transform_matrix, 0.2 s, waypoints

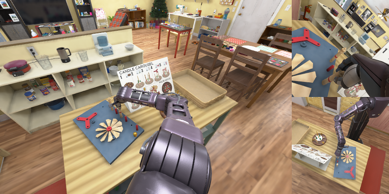R 454 -493 124, 0 0 -100, 84 -55 0, 10, tips 13 28 104, 19 51 105, 5 51 104, -8 34 51, -18 33 46. Base. Head -66 42. Camera 83 -80 693, 30 -68 -67, -92 -40 0
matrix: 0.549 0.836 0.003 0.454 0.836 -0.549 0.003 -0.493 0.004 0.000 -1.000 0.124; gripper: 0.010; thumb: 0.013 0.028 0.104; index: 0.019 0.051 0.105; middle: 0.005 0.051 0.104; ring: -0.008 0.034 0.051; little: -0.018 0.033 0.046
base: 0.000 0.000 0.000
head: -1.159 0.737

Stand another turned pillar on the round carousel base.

matrix: 0.549 0.836 0.000 0.454 0.836 -0.549 0.004 -0.493 0.004 -0.002 -1.000 0.124; gripper: 0.000; thumb: 0.014 0.043 0.099; index: 0.018 0.044 0.103; middle: 0.005 0.044 0.102; ring: -0.008 0.035 0.048; little: -0.018 0.034 0.043
